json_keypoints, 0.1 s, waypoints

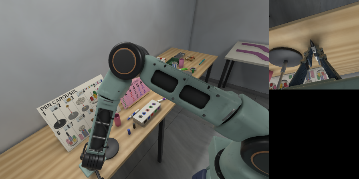R 593 24 784, 42 -18 -89, 38 92 0, 13. Base. Camera 230 242 1491, 31 -74 -60, -94 -32 -8
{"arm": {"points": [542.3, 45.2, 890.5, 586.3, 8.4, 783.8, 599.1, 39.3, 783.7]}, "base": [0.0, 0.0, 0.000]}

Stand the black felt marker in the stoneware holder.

{"arm": {"points": [543.0, 45.3, 908.9, 589.5, 14.3, 802.2, 597.2, 32.9, 802.1]}}
